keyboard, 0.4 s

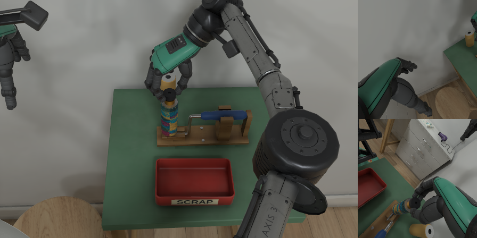R -2 549 554, 0 100 1, -95 0 -30, 21, tips 14 29 124, 24 66 125, 6 65 125, -10 43 56, -22 42 51. L -261 413 445, 0 100 0, 13 0 -99, 96, tips 15 12 123, 21 -106 124, 4 -106 125, -13 -107 122, -28 -104 102. Base. Camera 708, 2 75 66, 100 -3 0

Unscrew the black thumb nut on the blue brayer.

R> a1 q18 x15
